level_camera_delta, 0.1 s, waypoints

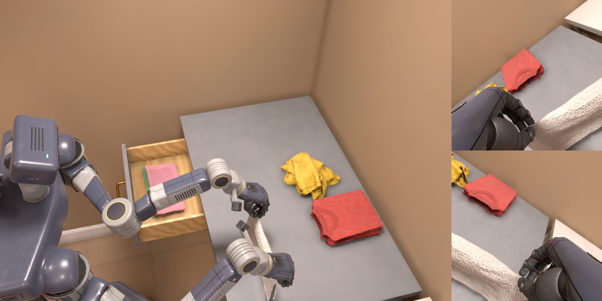R 148 1198 637, -2 99 10, 97 0 24, 0, tips 17 45 122, 20 61 126, 4 58 124, -13 54 122, -27 56 109. L 98 1198 843, 1 100 -5, -97 0 -24, 0, tips 16 -45 122, 20 -60 126, 3 -59 125, -13 -53 122, -28 -56 109. Base. Camera 2180, 0 73 68, 100 0 0

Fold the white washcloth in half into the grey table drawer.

R500500501500500501500t502521489i499482493m500494497r500501500l500500500 L500500502500500500500t503478489i500518493m501509496r500499500l501499500 B499560501
